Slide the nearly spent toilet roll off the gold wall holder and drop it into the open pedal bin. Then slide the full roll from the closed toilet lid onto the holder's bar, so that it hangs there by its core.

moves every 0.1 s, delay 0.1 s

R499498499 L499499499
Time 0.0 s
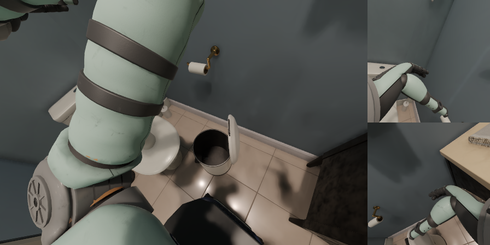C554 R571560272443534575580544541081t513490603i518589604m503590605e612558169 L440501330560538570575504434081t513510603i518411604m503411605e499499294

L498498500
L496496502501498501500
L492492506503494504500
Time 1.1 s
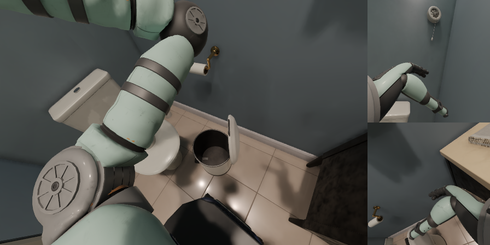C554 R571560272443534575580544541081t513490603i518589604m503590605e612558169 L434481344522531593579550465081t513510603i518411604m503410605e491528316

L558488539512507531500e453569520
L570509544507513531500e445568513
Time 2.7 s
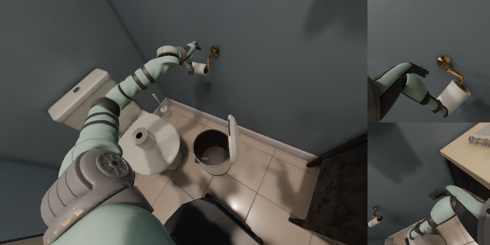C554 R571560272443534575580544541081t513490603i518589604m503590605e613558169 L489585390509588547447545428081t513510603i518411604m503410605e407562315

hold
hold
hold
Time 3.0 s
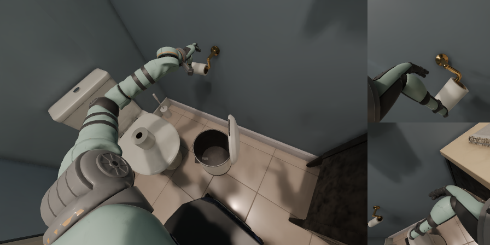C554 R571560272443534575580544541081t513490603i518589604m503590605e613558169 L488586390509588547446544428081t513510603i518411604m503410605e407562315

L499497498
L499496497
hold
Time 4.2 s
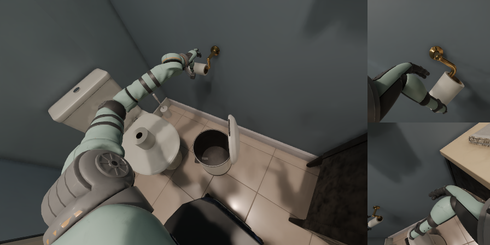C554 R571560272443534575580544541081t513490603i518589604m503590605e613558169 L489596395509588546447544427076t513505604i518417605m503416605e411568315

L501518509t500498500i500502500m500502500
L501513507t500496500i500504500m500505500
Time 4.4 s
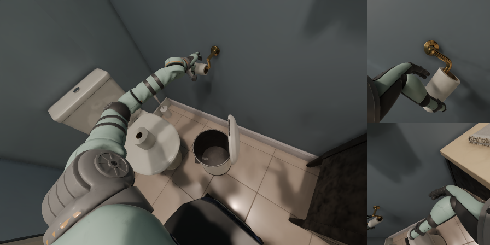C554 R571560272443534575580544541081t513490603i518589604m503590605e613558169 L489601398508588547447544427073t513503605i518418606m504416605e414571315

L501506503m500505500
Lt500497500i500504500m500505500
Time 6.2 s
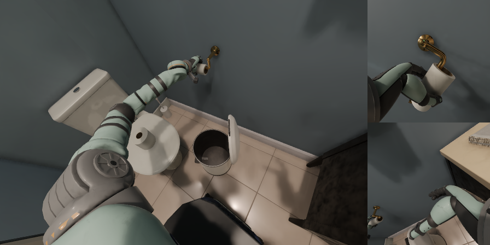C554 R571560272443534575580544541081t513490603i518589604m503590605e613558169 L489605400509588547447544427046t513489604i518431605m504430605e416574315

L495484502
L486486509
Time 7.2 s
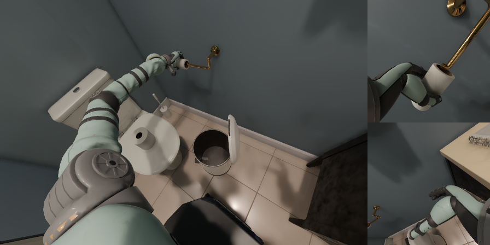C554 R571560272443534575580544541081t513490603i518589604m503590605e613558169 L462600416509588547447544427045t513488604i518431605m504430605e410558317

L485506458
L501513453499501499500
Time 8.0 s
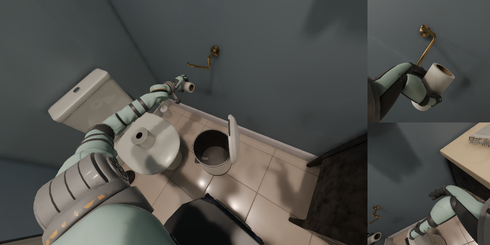C554 R571560272443534575580544541081t513490603i518589604m503590605e613558169 L468618382514588545447545428045t514488604i518431605m504431605e394577298

L516529459499502497500
L515530460500502497500
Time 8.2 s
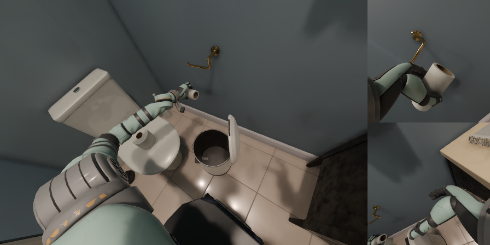C554 R571560272443534575580544541081t513490603i518589604m503590605e613558169 L472624373516588544447546429045t514488604i518431605m504431605e395585292

L514531459500502498500
L512531459499502498500
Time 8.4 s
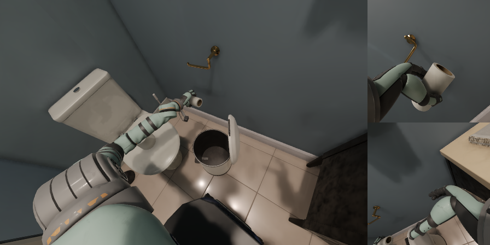C554 R571560272443534575580544541081t513490603i518589604m503590605e613558169 L475631365519588544447547430045t514488604i518431605m504431605e396593284

L511532460499503497500
L511532460499503497500t499488499
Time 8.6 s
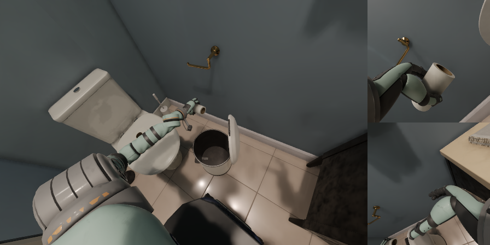C554 R571560272443534575580544541081t513490603i518589604m503590605e613558169 L478639356521588543446547430045t514488604i518431605m504431605e398600276

L511532459499502498500
L511532460499502498500
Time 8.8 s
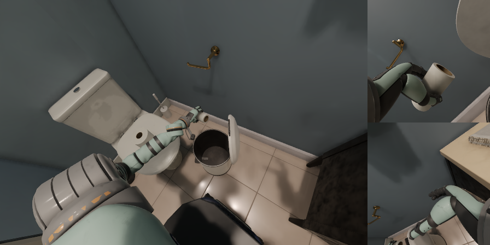C554 R571560272443534575580544541081t513490603i518589604m503590605e613558169 L480646347523588542446548431045t514488605i518431605m504431605e400605268

L511533462499502498500
L510535466499502497500
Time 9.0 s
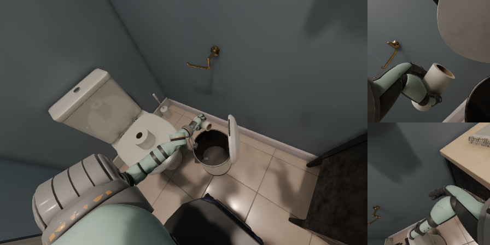C554 R571560272443534575580544541081t513490603i518589604m503590605e613558169 L483654338525587541446548431045t513488605i518432605m504431605e404609259

L508537470
L506539476499502498500
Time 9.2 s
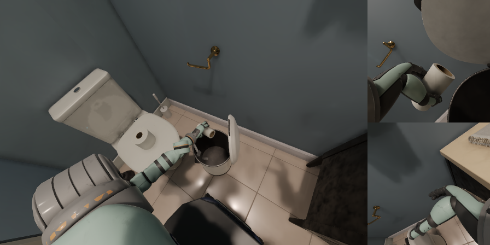C554 R571560272443534575580544541081t513490603i518589604m503590605e613558169 L485662331528587541446549432045t513488605i518432605m504431605e408612251

L504538481499502498500
L503531487499501498500
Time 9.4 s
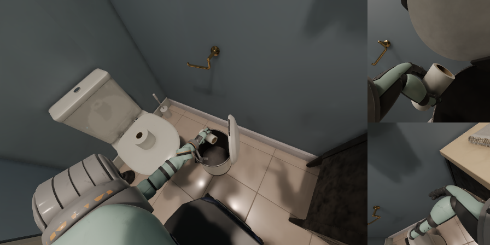C554 R571560272443534575580544541081t513490603i518589604m503590605e613558170 L486671326530587540445550432045t513488605i518432605m504431605e414614245

L502522492
L501511496
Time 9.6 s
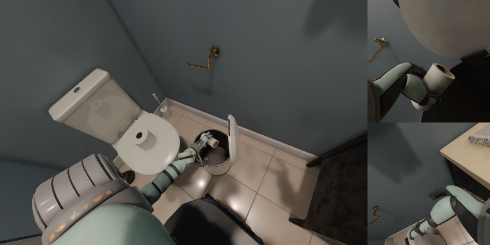C554 R571560272443534575580544541081t513490603i518589604m503590605e613558169 L487678323531587539446550433045t513488605i518432605m504431605e419616242

hold
L499499500
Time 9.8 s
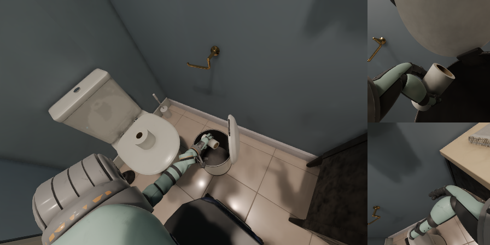C554 R571560272443534575580544541081t513490603i518589604m503590605e613558169 L487680323531587539446550432045t513488605i518432605m504431605e421617241

hold
Lt501491499i499505500m500503499
Lt500497500i500502500m500501500
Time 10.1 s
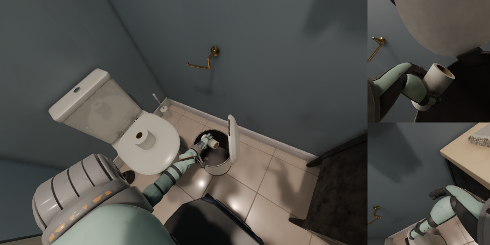C554 R571560272443534575580544541081t513490603i518589604m503590605e613558169 L487680323531587539446550432045t513488605i518432605m504431605e421617241

Lt500501500i500499500m500499500
Lt500501500m500499500
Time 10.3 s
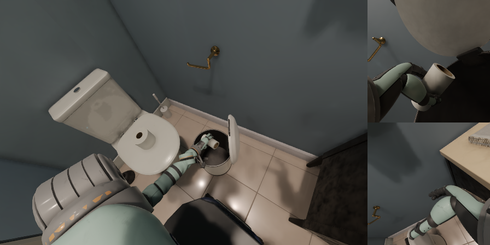C554 R571560272443534575580544541081t513490603i518589604m503590605e613558169 L487680323531587539446550432046t513489605i517431605m504430605e421617241

Lt500501500i500498500m500498500
Lt500502500i500498500m500498500
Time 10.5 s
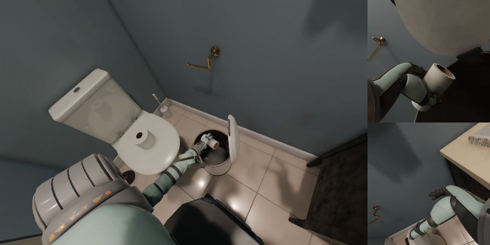C554 R571560272443534575580544541081t513490603i518589604m503590605e613558169 L487680323531587539446550432049t513491605i518430605m504429605e421617241

Lt500506500i500494500m500495500
Lt500508500i500494500m500494500
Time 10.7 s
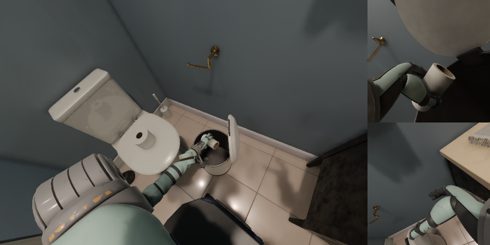C554 R571560272443534575580544541081t513490603i518589604m503590605e613558169 L487680323531587539446550432051t513492605i518429605m504428605e421617241

Lt500505500i500496500m500496500
Lm500499500
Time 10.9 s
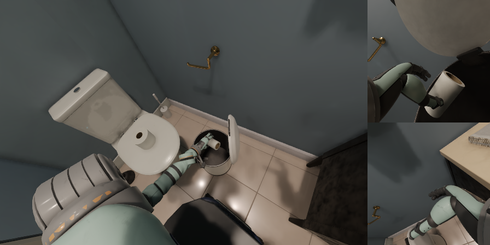C554 R571560272443534575580544541081t513490603i518589604m503590605e613558169 L487680323531587539446550432059t513496605i518424605m504424605e421617241

hold
hold
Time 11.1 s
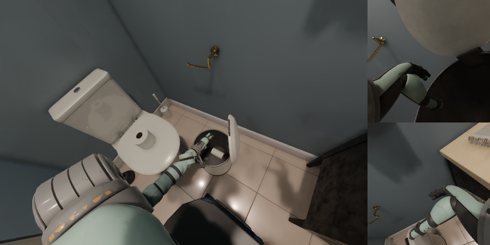C554 R571560272443534575580544541081t513490603i518589604m503590605e613558169 L487680323531587539446550432062t513498605i518423605m504423605e421617241

hold
hold
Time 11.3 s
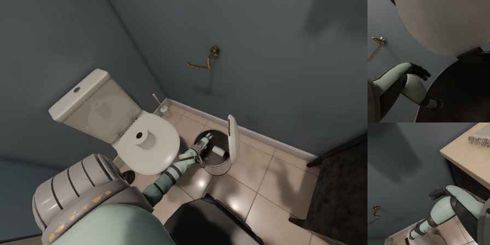C554 R571560272443534575580544541081t513490603i518589604m503590605e613558169 L487680323531587539446550432062t513498605i518423605m504423605e421617241

L499499500
hold
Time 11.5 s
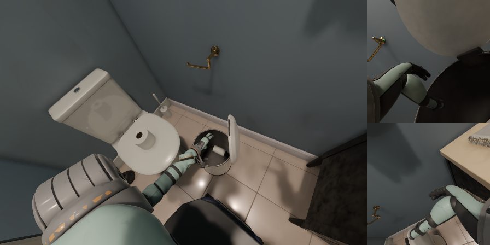C554 R571560272443534575580544541081t513490603i518589604m503590605e613558169 L487680323531587539446550432062t513498605i518423605m504423605e421617241

L500499500
L500499500
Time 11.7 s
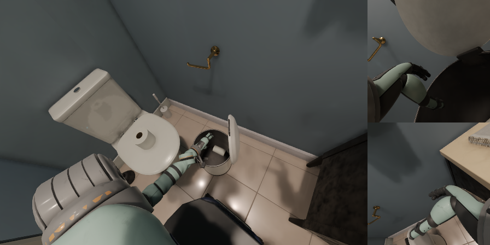C554 R571560272443534575580544541081t513490603i518589604m503590605e613558169 L487680323531587539446550432062t513498605i518423605m504423605e421617241

hold
L499497500t500501500i500499500m500499500
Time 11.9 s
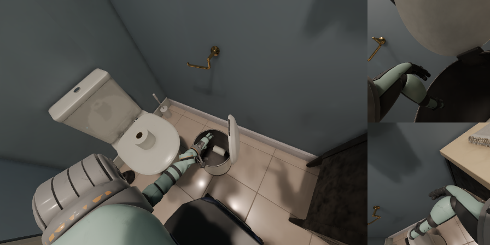C554 R571560272443534575580544541081t513490603i518589604m503590605e613558169 L487680323531587539446550432062t513498605i518423605m504423605e421617241

L496487500499497498500
L491475501499493497500t500498500i500502500m500503500
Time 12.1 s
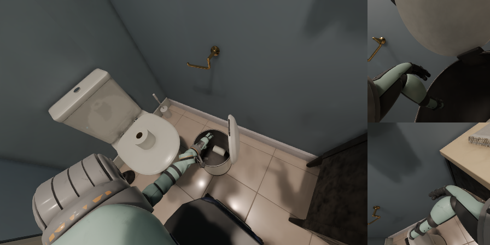C554 R571560272443534575580544541081t513490603i518589604m503590605e613558169 L487679323531587539446550432063t513499605i518423605m504423605e421617241

L484464501498490496500t500499500i500501500m500501500
L476458502498487494500t500494500i500504500m500502500
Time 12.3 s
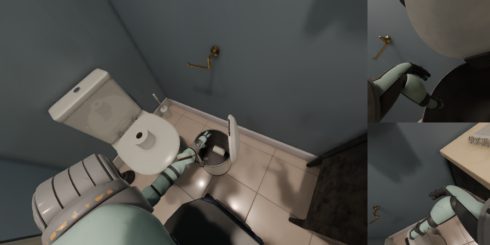C554 R571560272443534575580544541081t513490603i518589604m503590605e613558169 L484672323531587540452550428061t513498605i518424605m504424605e419616239

L469458503498485493500t500497500m500502500
L463461503497485493500t500497500
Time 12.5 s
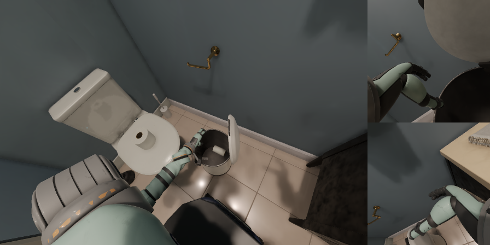C554 R571560272443534575580544541081t513490603i518589604m503590605e613558169 L479663324530586541462551422058t513495605i518425605m504425605e415613234

L458466504497485494500t499500500m500502500e484487483
L455469505498485494500t500496500i500503500
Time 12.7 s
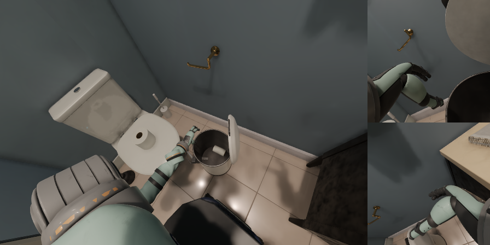C554 R571560272443534575580544541081t513490603i518589604m503590605e613558170 L470655325530586542474550417056t513494605i518427605m504426605e412611229

L454471505498486494500t500500499i500500499
L454472504498486494500t500501500i500499500
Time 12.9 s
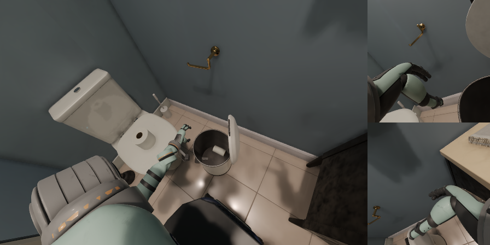C554 R572560273443534575580544541081t513490603i518589604m503590605e613558169 L460649326529585544486549414053t513493605i518428605m504427605e408607226

L454472504498485494500t500502500
L453472504498485494500
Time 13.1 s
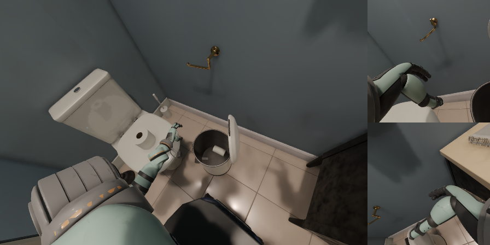C554 R572560273443534575580544541081t513490603i518589604m503590605e613558170 L450643327528585545497548412055t513494604i518427605m504427605e405604223

L453472503498486495500
L453473501498485495500
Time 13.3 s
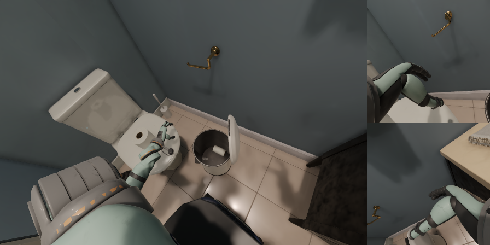C554 R572560273443534575580544541081t513490603i518589604m503590605e613558170 L439637328527584546509546411055t513495605i518426605m504427605e402601220

L452476498497485494500
L452479493497485494500
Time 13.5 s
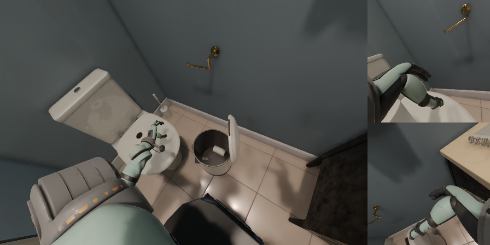C554 R572560273443534575580544541081t513490603i518589604m503590605e613558170 L429631328525584547521543412055t513495605i518426605m504427605e400598218

L452481488498484494500e494483483
L452485483498484494500e496482481
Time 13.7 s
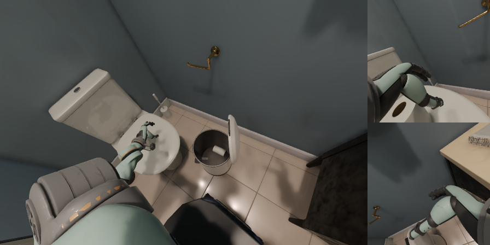C554 R572560273443534575580544541081t513490603i518589604m503590605e613558170 L418627326524584548533539414055t513495605i518426605m504427605e397594215

L454489479497485494500e500482479
L457492478497486495500e502483479
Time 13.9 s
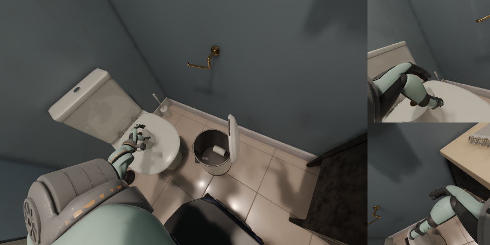C554 R571560272443534575580544541081t513490603i518589604m503590605e613558170 L407623322522584549545536418055t513495605i518426605m504427605e395589210

L467494481498489496500
L478497485499493497500
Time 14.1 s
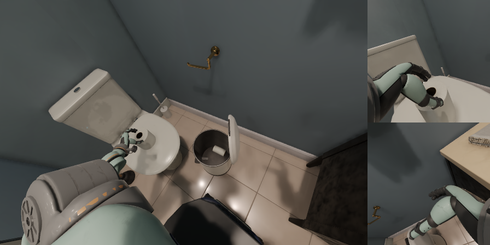C554 R572560273443534575580544541081t513490603i518589604m503590605e613558170 L399622318521584549554532422055t513495605i518426605m504427605e396584205

L489499492500496499500
hold
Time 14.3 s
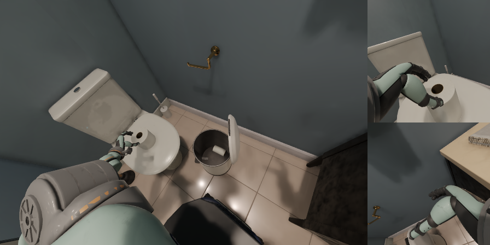C554 R572560273443534575580544541081t513490603i518589604m503590605e613558170 L395622315520584550558531424055t513495605i518426605m504427605e396582203

hold
hold
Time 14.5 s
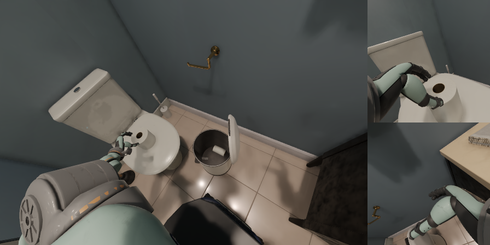C554 R572560273443534575580544541081t513490603i518589604m503590605e613558170 L394622315520584550559531425055t513495605i518426605m504427605e397582202

L501508504
L502518508
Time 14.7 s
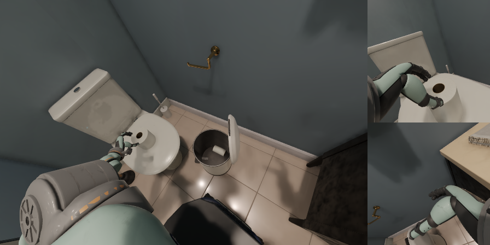C554 R572560273443534575580544541081t513490603i518589604m503590605e613558170 L395622315520584550558531425055t513495605i518426605m504427605e397582202

L502523509
L502524509
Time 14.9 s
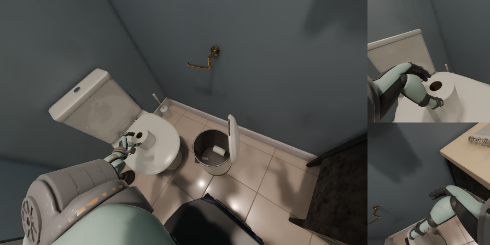C554 R572560273443534575580544541081t513490603i518589604m503590605e613558170 L395627317520584550558531425055t513495605i518426605m504427605e398586204

L503521506
L504518503t500497500i500502500m500502500
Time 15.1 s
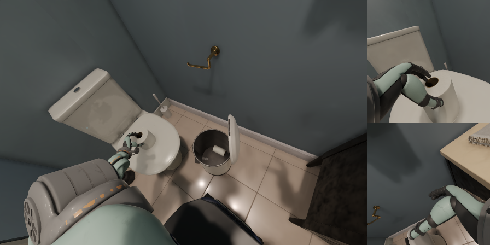C554 R572560273443534575580544541081t513490603i518589604m503590605e613558170 L396633319520584550558531425055t513495605i518426605m504427605e400590206

L503514502t500496500m500501500
L502511501499500500500t501488500i500507500m500504500
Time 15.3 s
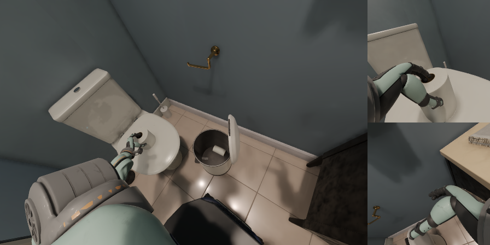C554 R572560273443534575580544541081t513490603i518589604m503590605e613558170 L397637320520584550558531425053t513493605i518427605m504428605e402592207

L501506500t500498500i500501500m500501500
Lt500502500
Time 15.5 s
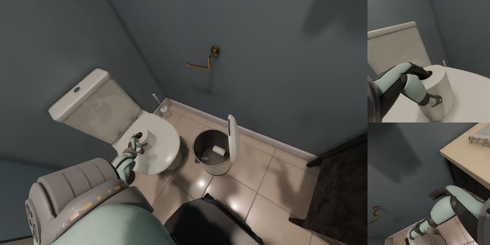C554 R572560272443534575580544541081t513490603i518589604m503590605e613558170 L397639320520585549558530425045t513488605i518431605m504429605e403594208

Lt499505500i500498500
Lt500498500i500503500m500503500
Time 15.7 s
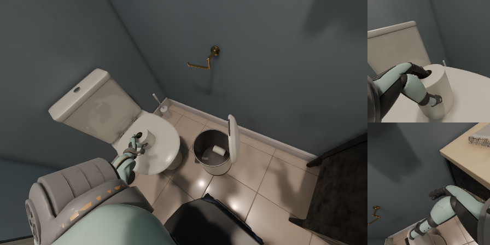C554 R572560272443534575580544541081t513490603i518589604m503590605e613558170 L397640320520585549558530425048t513490605i518429605m504429605e403594208

Lt500496500i500505500m500505500
L500499500m500505500
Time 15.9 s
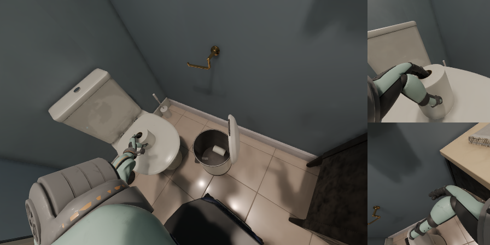C554 R572560273443534575580544541081t513490603i518589604m503590605e613558170 L397639320520585549558530425046t513490605i518431605m504431605e403594208

Lt500496500i500505500m500505500
Lt500496500i500505500m500505500
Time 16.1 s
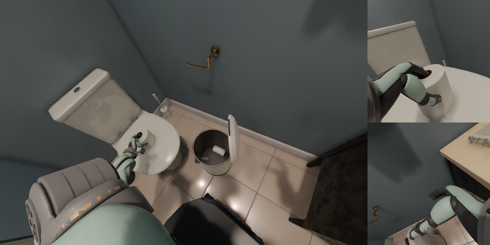C554 R572560273443534575580544541081t513490603i518589604m503590605e613558170 L397640320520585549558530425041t513487605i518434605m504434605e403594209

Lt500496500i500505500m500505500
Lt500501500i500501500m500505500
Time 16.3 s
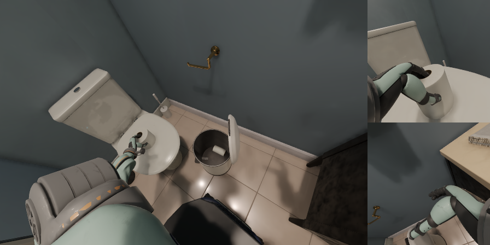C554 R572560273443534575580544541081t513490603i518589604m503590605e613558170 L397640320520585549558530425036t513486605i518437606m504437605e403594209

Lm500505500
Lm500505500
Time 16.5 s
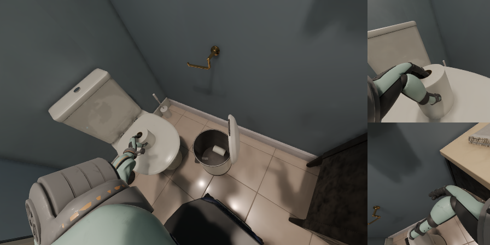C554 R572560273443534575580544541081t513490603i518589604m503590605e613558170 L397640320520585549558530425036t513486605i518437606m504440606e403594209

Lt500494499i500504499m500501499
Lt501485497i500509498m500503498
